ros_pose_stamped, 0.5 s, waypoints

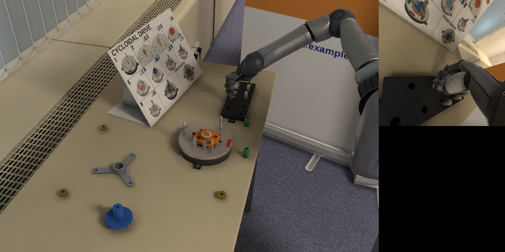R 522 -379 47, 0 0 -100, 70 -71 0, 5, tips 13 30 105, 20 50 105, 5 45 106, -8 33 56. Base. Camera 306 917 903, 22 -76 -61, -96 -28 0
pose: {position: {x: 0.5222, y: -0.3787, z: 0.0474}, orientation: {x: 0.925, y: 0.381, z: -0.001, w: 0.001}}
gripper: {position: 0.0052}
thumb: {thumb_x: 0.0129, thumb_y: 0.0298, thumb_z: 0.1049}
index: {index_x: 0.0198, index_y: 0.0504, index_z: 0.1053}
middle: {middle_x: 0.0049, middle_y: 0.0449, middle_z: 0.1059}
ring: {ring_x: -0.0083, ring_y: 0.0334, ring_z: 0.0558}
base: {forward: 0.0000, left: 0.0000, turn_left: 0.000}

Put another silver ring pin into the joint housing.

pose: {position: {x: 0.5222, y: -0.3658, z: 0.0898}, orientation: {x: 0.924, y: 0.383, z: -0.001, w: 0.001}}
gripper: {position: 0.0000}
thumb: {thumb_x: 0.0130, thumb_y: 0.0362, thumb_z: 0.1024}
index: {index_x: 0.0189, index_y: 0.0481, index_z: 0.1041}
middle: {middle_x: 0.0049, middle_y: 0.0436, middle_z: 0.1038}
ring: {ring_x: -0.0083, ring_y: 0.0334, ring_z: 0.0528}
